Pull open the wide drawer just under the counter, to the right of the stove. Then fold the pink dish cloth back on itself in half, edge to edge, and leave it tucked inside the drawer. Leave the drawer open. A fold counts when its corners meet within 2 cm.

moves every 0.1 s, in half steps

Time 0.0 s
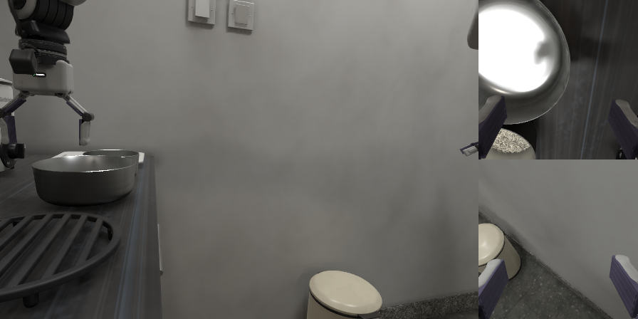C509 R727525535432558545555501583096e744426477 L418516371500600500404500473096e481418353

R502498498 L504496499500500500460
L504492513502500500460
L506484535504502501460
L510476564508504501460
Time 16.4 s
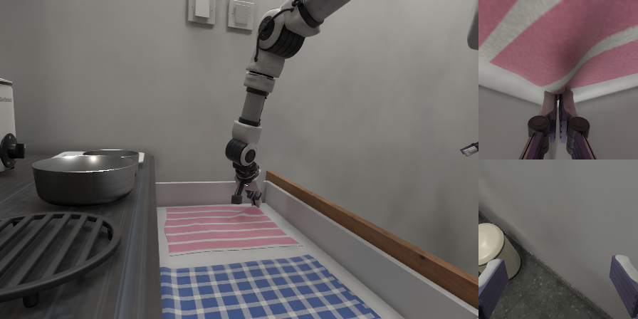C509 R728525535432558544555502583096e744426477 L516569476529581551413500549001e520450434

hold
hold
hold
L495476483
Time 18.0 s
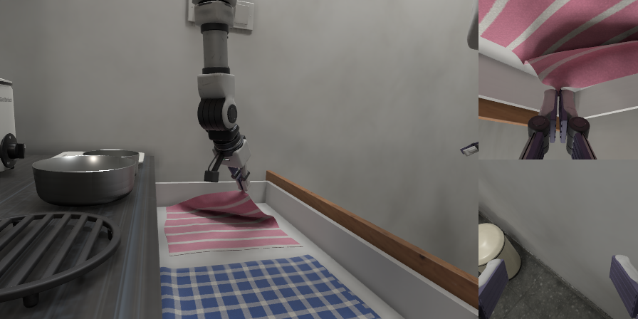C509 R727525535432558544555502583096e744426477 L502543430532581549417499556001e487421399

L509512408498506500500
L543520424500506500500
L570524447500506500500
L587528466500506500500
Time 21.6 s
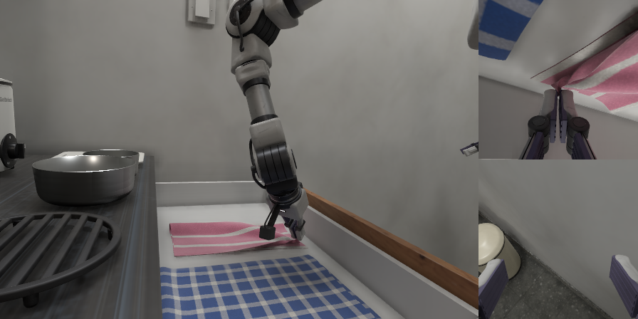C509 R727525535432558544555502583096e744426477 L535566411537581545423500563001e502450415

hold
hold
hold
hold
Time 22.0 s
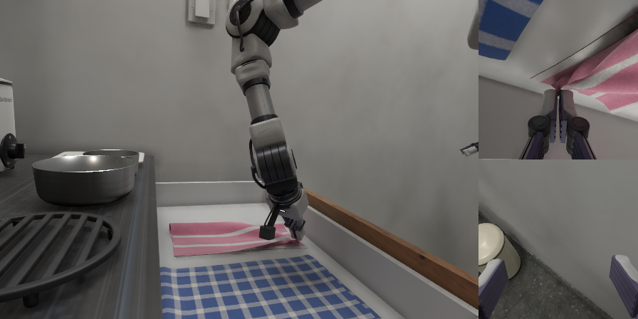C509 R727525535432558544555502583096e744426477 L535566411537581545423500563001e502450415

hold
hold
hold
hold
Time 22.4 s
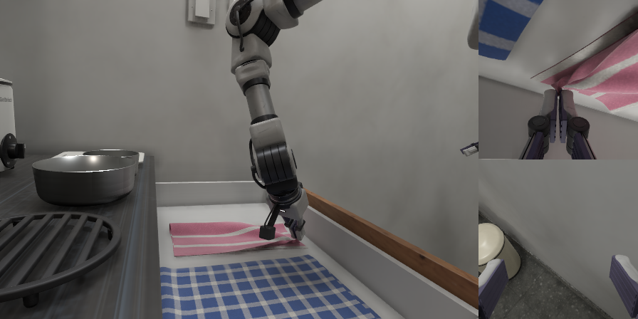C509 R727525535432558544555502583096e744426477 L535566411537581545423500563001e502450415

hold
hold
hold
hold
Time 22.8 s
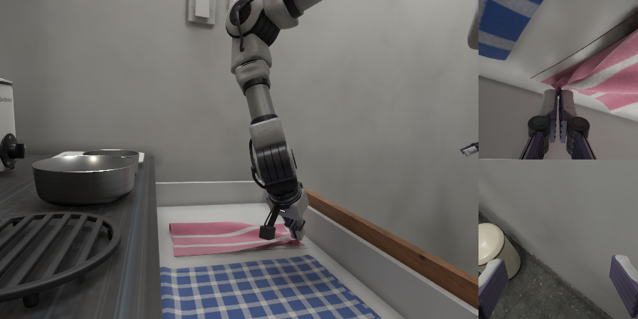C509 R727525535432558544555502583096e744426477 L535566411537581545423500563001e502450415

hold
hold
hold
hold
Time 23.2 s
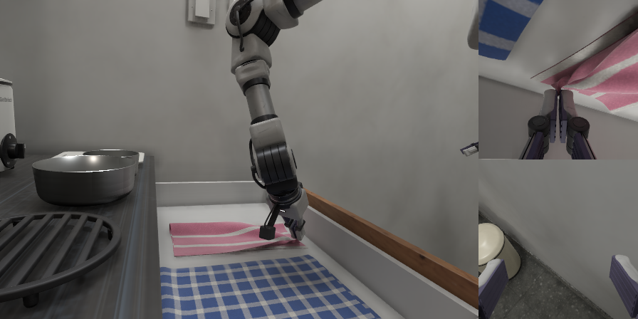C509 R727525535432558544555502583096e744426477 L535566411537581545423500563001e502450415

hold
hold
hold
hold
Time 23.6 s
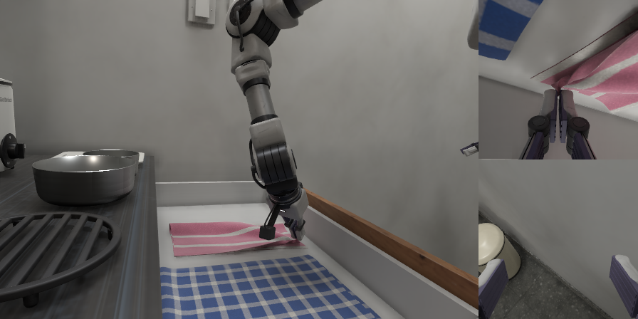C509 R727525535432558544555502583096e744426477 L535566411537581545423500563001e502450415

hold
hold
hold
hold
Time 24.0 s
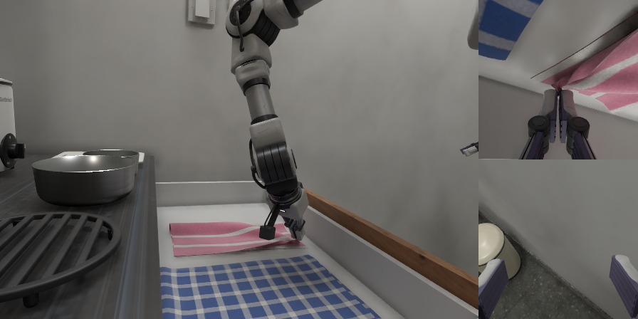C509 R727525535432558544555502583096e744426477 L535566411537581545423500563001e502450415

hold
hold
hold
hold
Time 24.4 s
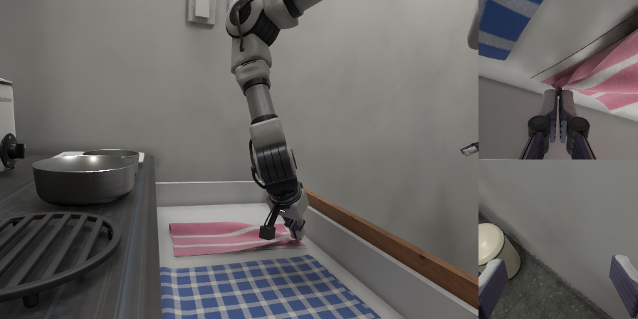C509 R727525535432558544555502583096e744426477 L535566411537581545423500563001e502450415

hold
hold
hold
hold
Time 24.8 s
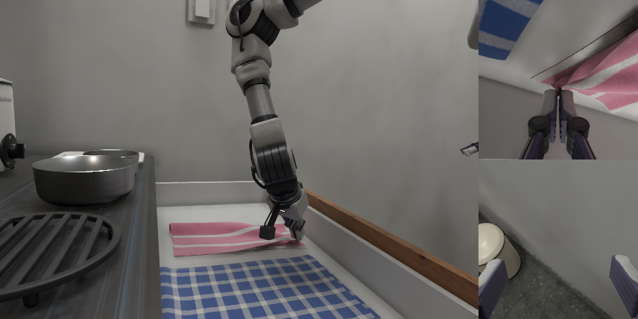C509 R727525535432558544555502583096e744426477 L535566411537581545423500563001e502450415

hold
hold
hold
hold
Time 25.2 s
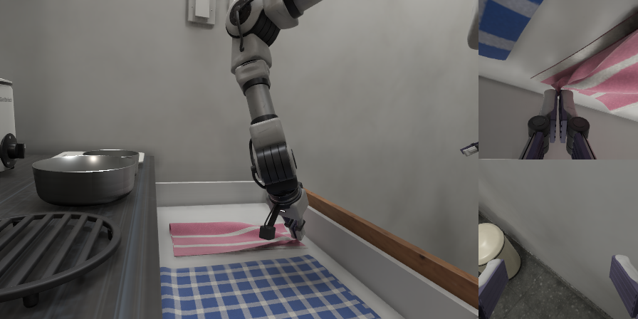C509 R727525535432558544555502583096e744426477 L535566411537581545423500563001e502450415

hold
hold
hold
hold
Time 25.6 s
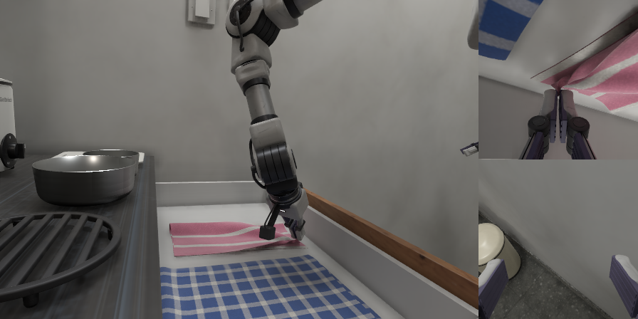C509 R727525535432558544555502583096e744426477 L535566411537581545423500563001e502450415

hold
hold
hold
hold
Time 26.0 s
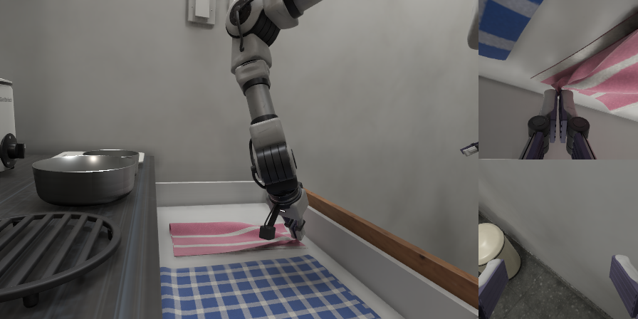C509 R727525535432558544555502583096e744426477 L535566411537581545423500563001e502450415

hold
hold
hold
hold
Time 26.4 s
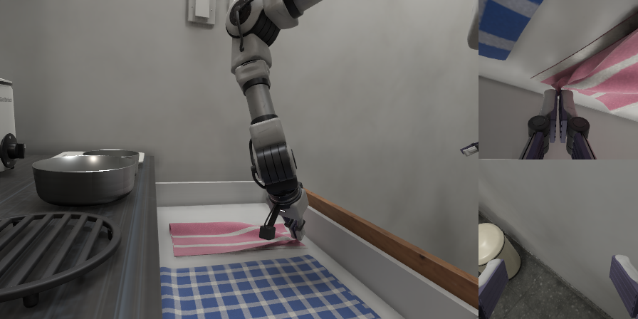C509 R727525535432558544555502583096e744426477 L535566411537581545423500563001e502450415

hold
hold
hold
hold
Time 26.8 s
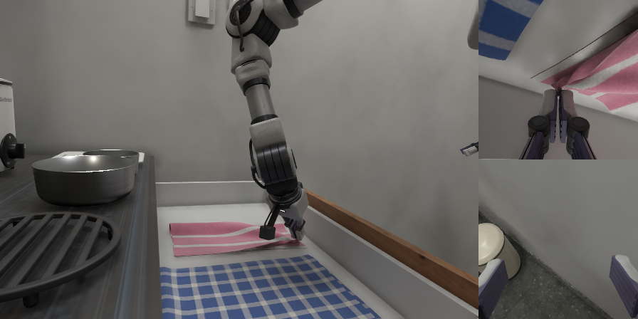C509 R727525535432558544555502583096e744426477 L535566411537581545423500563001e502450415

hold
hold
hold
hold
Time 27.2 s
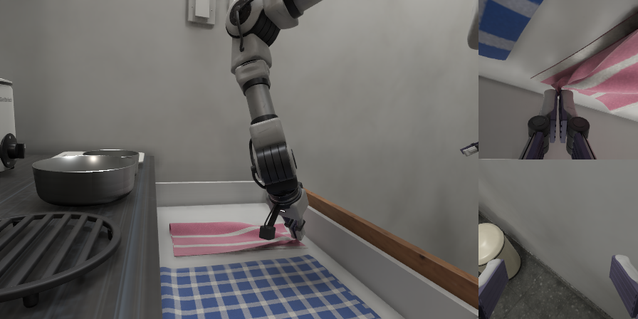C509 R727525535432558544555502583096e744426477 L535566411537581545423500563001e502450415

hold
hold
hold
L505502493
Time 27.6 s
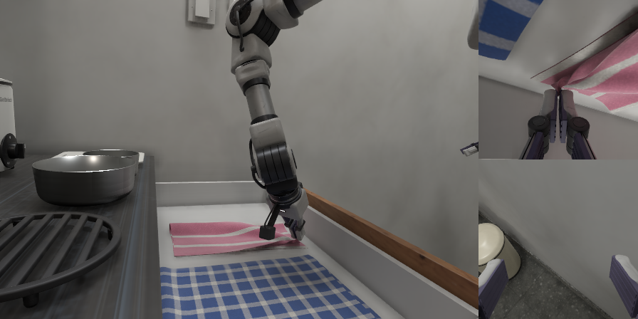C509 R727525535432558544555502583096e744426477 L535566411537581545423500563001e502450415

L510506489
L508506491
L503502496
hold
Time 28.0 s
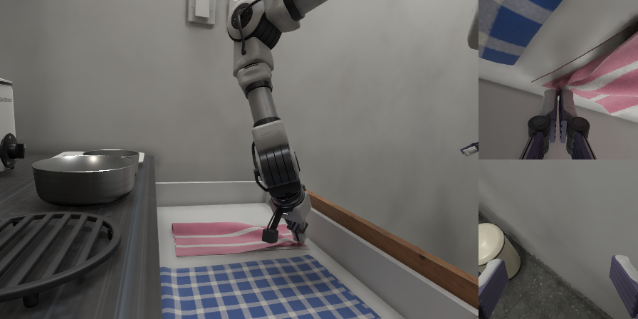C509 R727525535432558544555502583096e744426477 L536567409537581545423500563001e503452415

hold
hold
hold
hold
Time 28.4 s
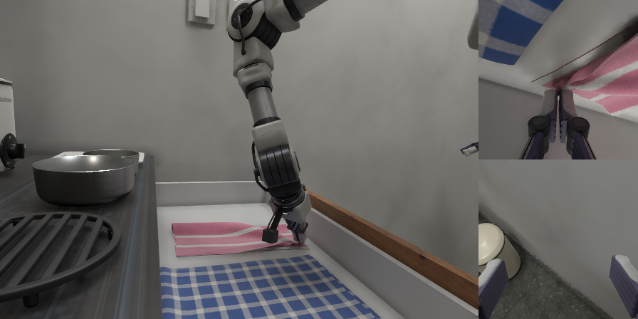C509 R727525535432558544555502583096e744426477 L536567409537581545423500563001e503452415

L500498498500500500524
hold
hold
hold
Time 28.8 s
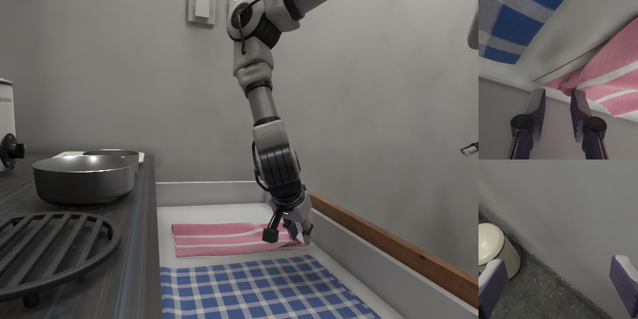C509 R727525535432558544555502583096e744426477 L537566409537581545423500563025e503452415

hold
L498490500
L496474499
L488466498
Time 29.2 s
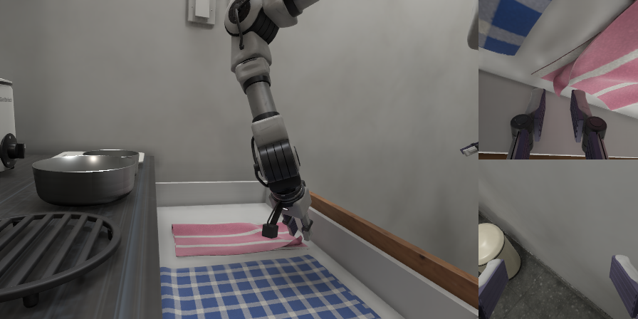C509 R727525535432558544555502583096e744426477 L536563409537581545423500563025e501449414

L476466496
L468472499
L466480498
L476490498
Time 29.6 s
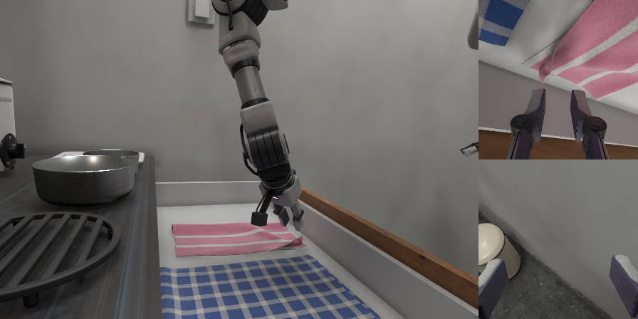C509 R727525535432558544555502583096e744426477 L530558409537581545423500563025e495441408

L488496498
hold
hold
hold
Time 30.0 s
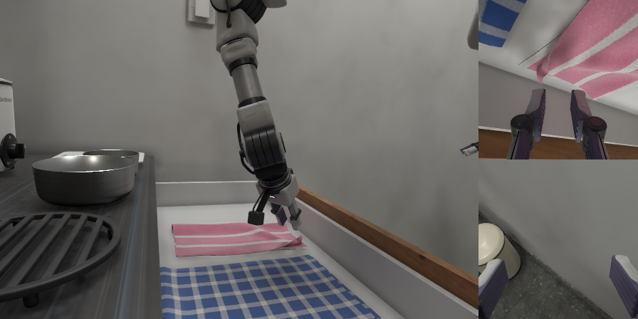C509 R727525535432558544555502583096e744426477 L529558409537581545423500563025e494441407

L510510514500500500486
L517522529
L521530534
L518532527
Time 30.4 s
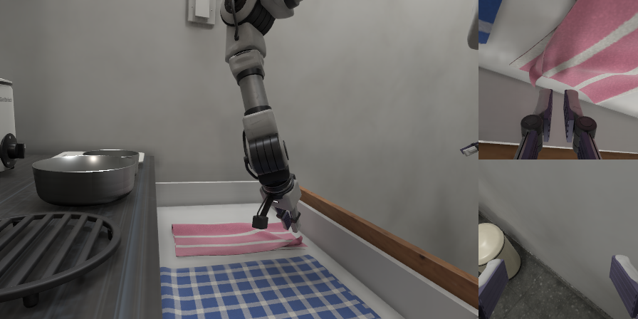C509 R727525535432558544555502583096e744426477 L532563415537581545423500564012e499444413

L517528509
L516524488
L514514478
L517506472
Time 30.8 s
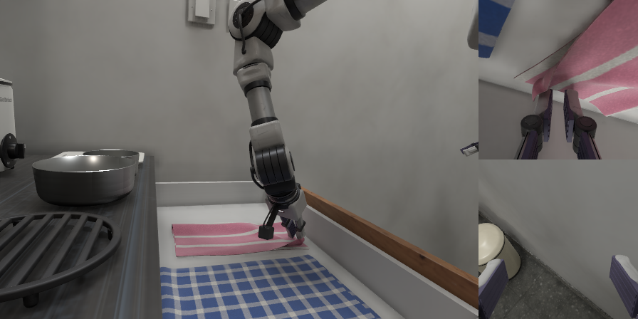C509 R727525535432558544555502583096e744426477 L535567413537581545423500564011e504451417

L519502471
L519502473
L516504478
L513506484
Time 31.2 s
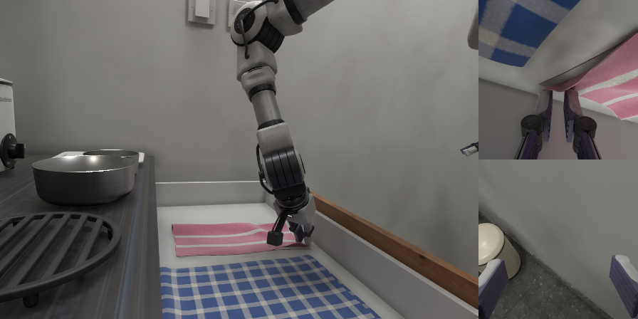C509 R728525535432558544555502583096e744426477 L539568408537581545423500563012e505454416

L508504491
L501498494
L495476493
L490454488
